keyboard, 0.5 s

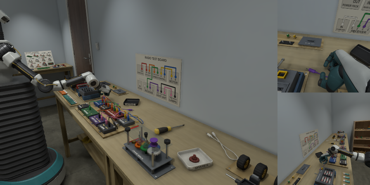R -301 490 1476, -19 86 48, 93 0 37, 8, tips 17 30 107, 18 64 108, 6 44 74, -10 40 66, -22 39 60. Base. Camera 533, -1 31 95, 100 3 0

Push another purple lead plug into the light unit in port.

> a11 f36 w35 e1
